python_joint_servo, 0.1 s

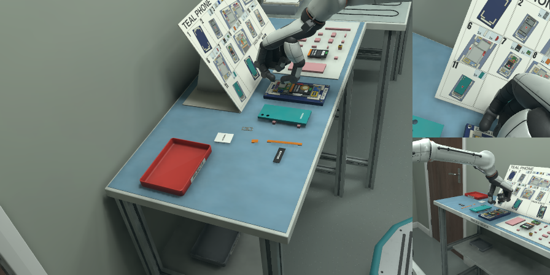R joints 6 -3 101 -8 52 -8, 634 -7 48, 3 17 -99, 98 -20 -1, 5, tips 24 48 155, 25 86 157, 9 62 105, -14 58 93, -30 56 84. Torso joints 281. Base. Camera 300 975 710, 41 -66 -63, -90 -41 -15
arm.servo_j([0.102, -0.047, 1.760, -0.131, 0.908, -0.131])
arm.gripper.move(0.005)
arm.move_thumb(0.024, 0.048, 0.155)
arm.move_index(0.025, 0.086, 0.157)
arm.move_middle(0.009, 0.062, 0.105)
arm.move_ring(-0.014, 0.058, 0.093)
arm.move_little(-0.030, 0.056, 0.084)
torso.move(0.281)
base.move(0.000, 0.000, 0.000)

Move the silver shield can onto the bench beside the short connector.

arm.servo_j([0.193, -0.020, 1.752, 0.044, 0.926, -0.436])
arm.move_index(0.025, 0.086, 0.156)
arm.move_ring(-0.014, 0.057, 0.093)
